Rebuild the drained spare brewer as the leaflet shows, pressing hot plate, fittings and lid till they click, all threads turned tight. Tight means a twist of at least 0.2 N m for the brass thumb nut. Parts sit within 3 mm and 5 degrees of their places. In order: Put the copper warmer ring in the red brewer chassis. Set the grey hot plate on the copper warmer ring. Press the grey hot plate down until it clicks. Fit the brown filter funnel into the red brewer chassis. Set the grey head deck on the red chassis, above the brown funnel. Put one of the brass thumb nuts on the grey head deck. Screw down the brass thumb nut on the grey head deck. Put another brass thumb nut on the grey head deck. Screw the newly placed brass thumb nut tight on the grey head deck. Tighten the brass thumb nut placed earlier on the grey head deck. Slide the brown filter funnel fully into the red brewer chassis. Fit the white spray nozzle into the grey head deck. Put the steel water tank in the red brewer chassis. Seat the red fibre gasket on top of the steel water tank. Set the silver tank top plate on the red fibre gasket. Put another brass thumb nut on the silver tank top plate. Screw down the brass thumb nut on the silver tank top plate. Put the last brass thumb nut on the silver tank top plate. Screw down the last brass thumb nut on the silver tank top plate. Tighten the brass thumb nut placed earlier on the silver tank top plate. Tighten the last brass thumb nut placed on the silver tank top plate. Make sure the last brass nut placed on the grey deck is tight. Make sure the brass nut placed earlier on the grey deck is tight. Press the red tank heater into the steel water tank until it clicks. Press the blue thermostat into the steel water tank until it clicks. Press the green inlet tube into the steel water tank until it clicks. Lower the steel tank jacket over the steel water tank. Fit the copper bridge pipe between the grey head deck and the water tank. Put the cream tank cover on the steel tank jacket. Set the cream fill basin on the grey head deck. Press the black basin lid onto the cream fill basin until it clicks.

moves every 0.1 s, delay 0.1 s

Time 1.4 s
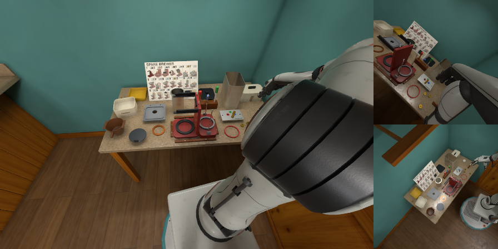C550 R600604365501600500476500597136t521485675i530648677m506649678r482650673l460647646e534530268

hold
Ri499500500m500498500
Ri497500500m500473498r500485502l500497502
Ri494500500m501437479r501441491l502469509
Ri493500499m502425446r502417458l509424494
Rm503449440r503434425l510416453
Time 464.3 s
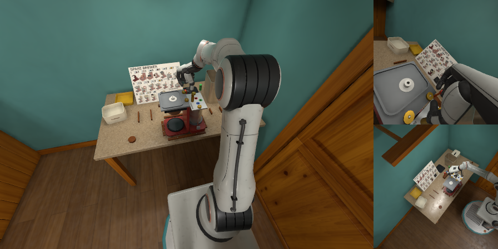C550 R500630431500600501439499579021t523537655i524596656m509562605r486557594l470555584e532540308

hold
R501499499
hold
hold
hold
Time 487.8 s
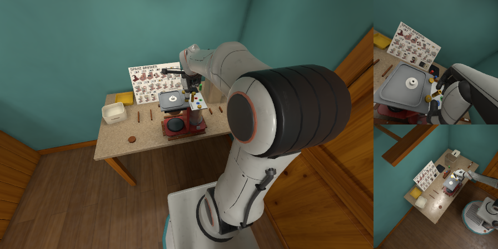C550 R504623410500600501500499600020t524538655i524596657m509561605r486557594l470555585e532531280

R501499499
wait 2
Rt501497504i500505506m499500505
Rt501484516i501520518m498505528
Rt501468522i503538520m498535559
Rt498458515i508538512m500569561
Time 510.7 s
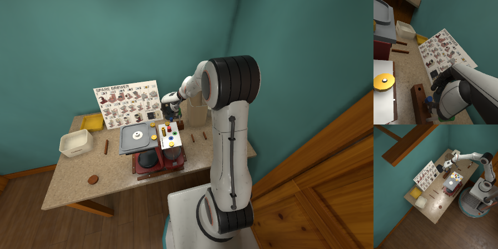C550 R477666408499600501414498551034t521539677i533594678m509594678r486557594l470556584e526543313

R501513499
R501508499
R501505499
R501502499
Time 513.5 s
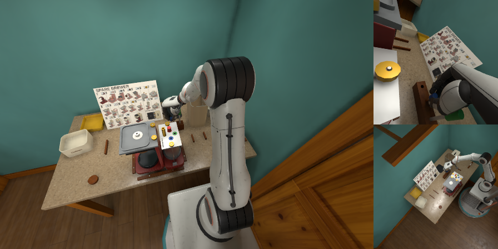C550 R477671408499600502414498550010t522550677i533581678m509582679r486558581l469559573e525544315

R501466499500502501500
R500461498500504500500
R501461496499507500500
R501463495499511500500t500521493i499491497m499487494r500501499
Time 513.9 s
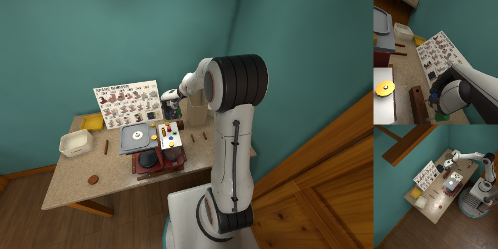C550 R477657407499600503416497554010t522550677i533581678m509582679r486560580l469560572e527540308

R501466494499514500500t500523492i498490497m499486494
R500467493500517499500t501526491i498489496m499485493
R501468493500519499500
R501469492500519500500t501525491
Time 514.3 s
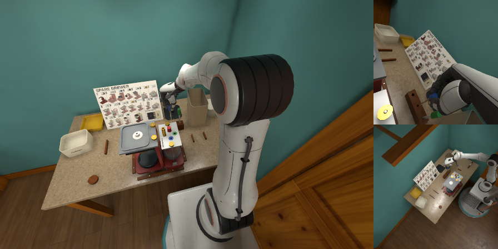C550 R477642405499600502431498572009t522551677i534580678m508582679r486561579l469560572e528535295

R501469493499519500500
R501470492499518499500
R501470493499518499500
R501469492499519499500
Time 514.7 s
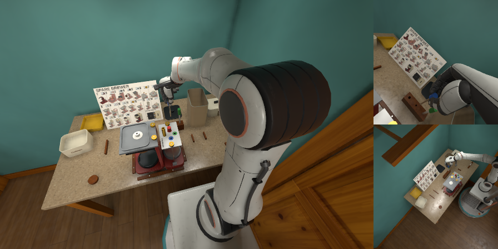C550 R477629402499600502454498589009t522551677i534580678m508582679r486561579l469560572e530531283

R501468493500519498500
R501468493500519498500
R502469493499519499500
R502470492499519499500
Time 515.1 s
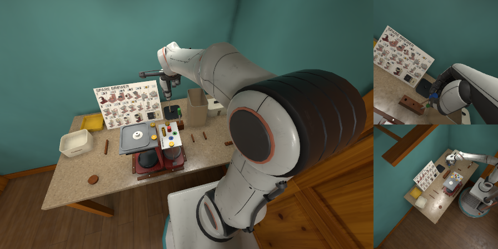C550 R478616399499600502481498598009t522551677i534580678m508582679r486561579l469560572e532530275

R502474489499519499500
R502479485499519499500
R503486479499519499500
R503492474499519499500
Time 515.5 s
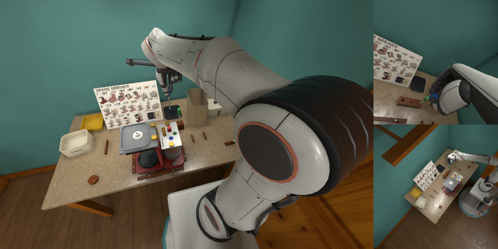C550 R479606394499600501510499600009t522551677i534580678m508582679r486561579l469560572e533530271

R503497470499519498500
R503499468498519498500
R504501468498519499500
R504501468498519499500
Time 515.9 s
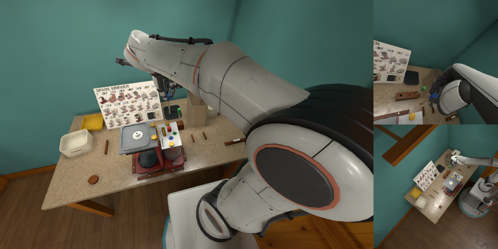C550 R480604381499600502538499592009t522551677i534580678m508582679r486561579l469560572e536530267

R504501467498519499500
R504501468498519499500
R504503468498519499500
R503505469497519500500
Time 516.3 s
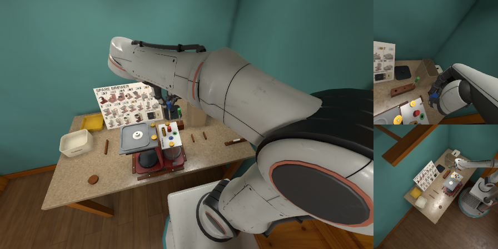C550 R482604368499600502563499578009t522551677i534580678m508582679r486561579l469560572e538530265

R503509470497519500500
R504513471498518499500
R503516475498516499500
R503517481497513499500
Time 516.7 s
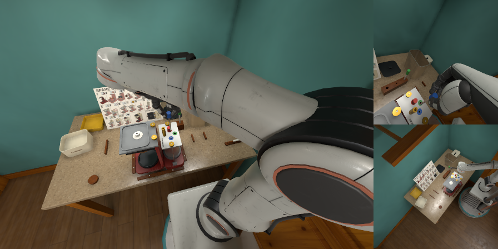C550 R483608355499600502582500558009t522551677i534580678m508582679r486561579l469560572e538530266

R502515487497508499500t500525491
R501512492498504500500t499522492i498491497
R501506497t499520493i498493497m500487493
Rt499517494m500488494
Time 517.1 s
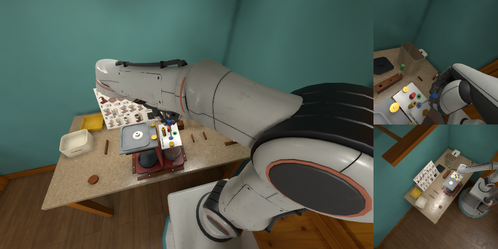C550 R483614351499600501588500548009t521551677i534580678m508582679r486561579l469560572e537530267

hold
Ri499494498
hold
hold
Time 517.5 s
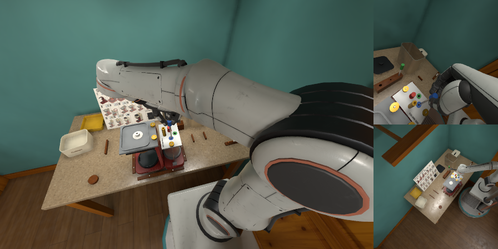C550 R483614351499600500587501548009t521551677i534580677m509583679r486561579l469560572e536530267

hold
R501500500
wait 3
R501500500
R500501500500500499500
R499503501
R498504501499500499500
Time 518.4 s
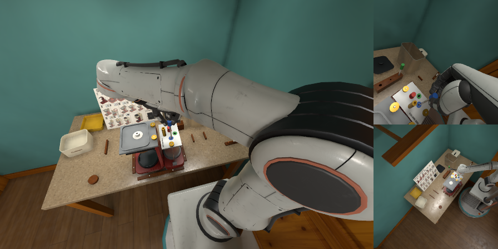C550 R483615351500600500587500548009t521551677i534580677m509583679r486561579l469560572e536530268

R499504501499500499500
R500504500
R501504500
R501504500
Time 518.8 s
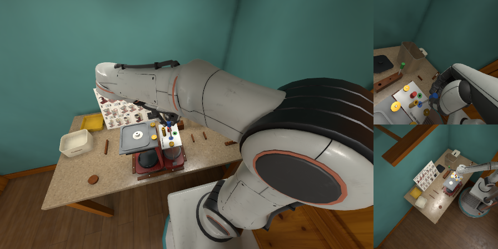C550 R482617351501600499587499548009t521551677i534580677m509583679r486561579l469560572e534530269

R501505500
R501505499
R501504499
R501503500
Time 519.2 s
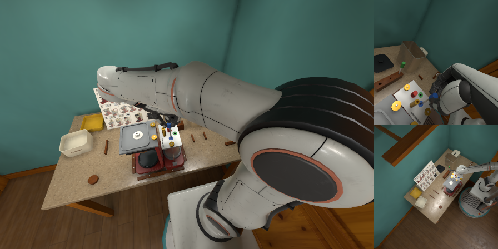C550 R482619351501600499588500548009t521551677i534580677m509583679r486561579l469560572e534530269

R502502500
R502501500
hold
hold
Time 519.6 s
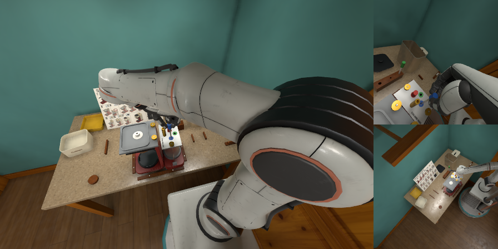C550 R482620351501600499587500549009t521551677i534580677m509583679r486561579l469560572e534530269

R501505500
R501511499
R501521499
R500528500
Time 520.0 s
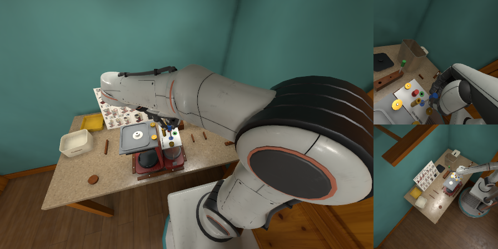C550 R482624351501600499587500549009t521551677i534580677m509583679r486561579l469560572e533530270

R501533500t500519494i498493498m500487494
R501530499t500521493i498492497m500486493
R501523499t500524492i498490497m499485493
R501514500t501525491i498490496m499484492
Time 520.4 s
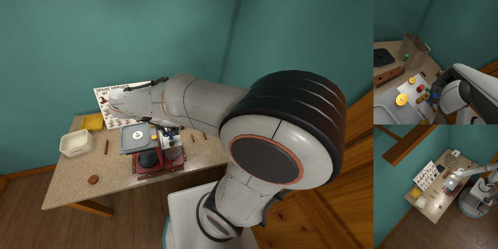C550 R482637351501600499587499549009t521551677i534580677m509583679r486561579l469560572e529530273

R501506500
Rt500522493i497492497m499485493
Rt500517495i498494498m499488495
hold
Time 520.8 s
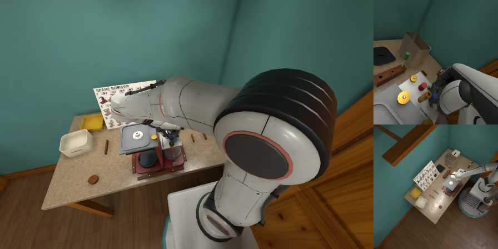C550 R482640351501600499587500549009t521551677i533580677m509583679r486561579l469560572e528530274

Rt500518494
Rt500521493i498492497m499486493r500501500
R501502500t501527490i498489496m499483492l501500501
R501505500t501528490
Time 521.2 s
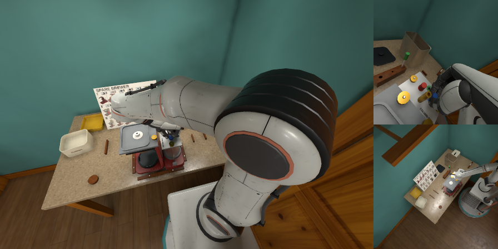C550 R482640351501600499587500549009t521551677i534580678m508583679r486561579l469560572e528530274

R501506500500501500500i497489496
R501506499
R501507499t502531488i497487495m499481491
R502508499t503535486i497485494m499479490
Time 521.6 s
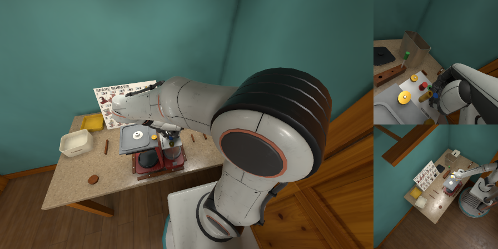C550 R482642351501600500588499548008t521551677i533580677m508583679r486561580l469560572e527531275

Rt503538483i497483493m499477488
R501508499t505539483m499479490
R501509499
hold
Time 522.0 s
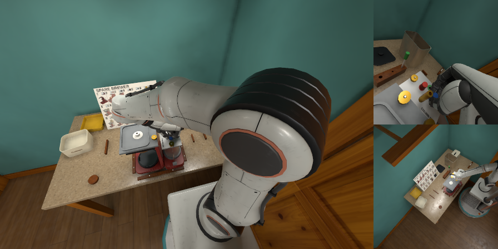C550 R482642351501600500588499548007t521552676i534579677m508582678r486561580l469560572e527531275

hold
R502510499
R502512499
R502514499
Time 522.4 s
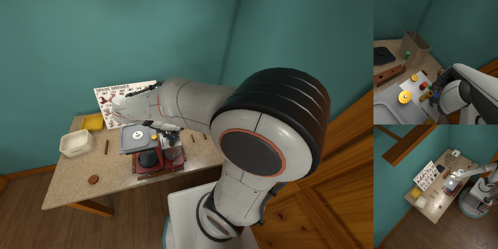C550 R482642351501600500588499548007t522552676i534579677m507582678r486561580l469560572e526531275

R502514499
hold
R502515499
hold
hold
R503516499
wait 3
R502509499t502520493i498492497m500489495
R502504499t500501500i500499500m500499500
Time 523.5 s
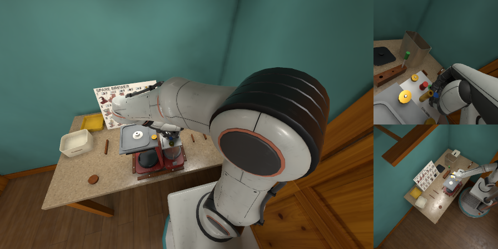C550 R481642352501600500588499548007t522553676i534579677m507582678r486561580l469560572e526531276

R502499500t500499500i500501500m500501500
R502494500t500499500i500501500m500501500
R502485500t500499499i500502499m500502499
R501478500t500499499i500502499m500502499
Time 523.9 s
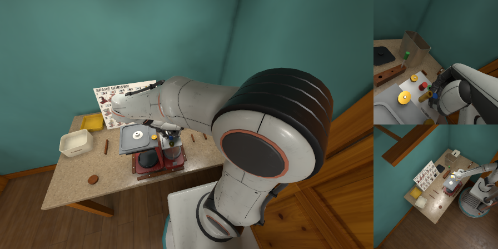C550 R482640351501600499588499548013t522549677i535581678m507585679r486561580l469560572e527531275

R501480500t500493500i499509500m500507500r500497504l501497503
R501487500m501506500r500496505l500498504
R501494500r500497509l501497508
Ri500502501m501501500r500499507l500499505
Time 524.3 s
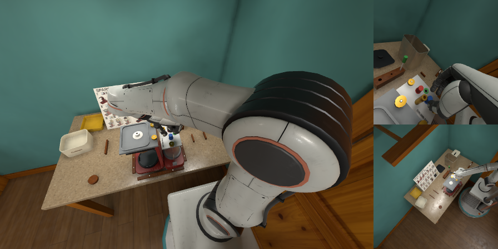C550 R482633351501600499588500548026t522543676i534589677m508591678r486558584l469557576e530530272

Rr500500506
Rr500500503l500500502
R501499500t500497500i500503500m500502500r500500503l501500502
R501494500500499500500m500503500l501500502
